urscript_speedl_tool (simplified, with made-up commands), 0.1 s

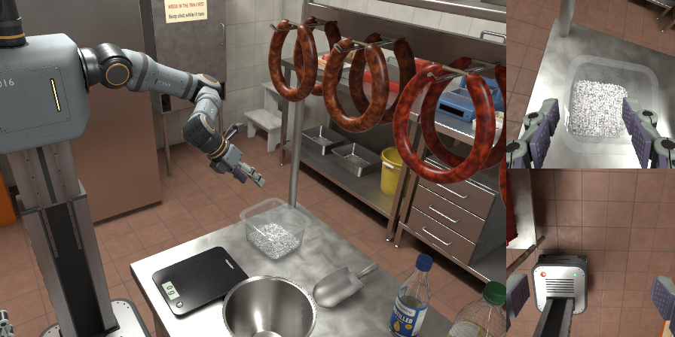R -427 583 376, 0 100 0, -83 0 -55, 106. L 3 613 972, 57 78 26, 68 -28 -68, 60. Camera 823, 1 51 86, 100 -2 0

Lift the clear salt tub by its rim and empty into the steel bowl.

right: speedl(in_tool([0.000, 0.000, 0.000, 0.00, 0.00, 0.00]), a=5)
right: rq_move(0)
left: speedl(in_tool([0.004, -0.037, 0.149, 0.24, 0.14, 0.47]), a=5)
left: rq_move(110)
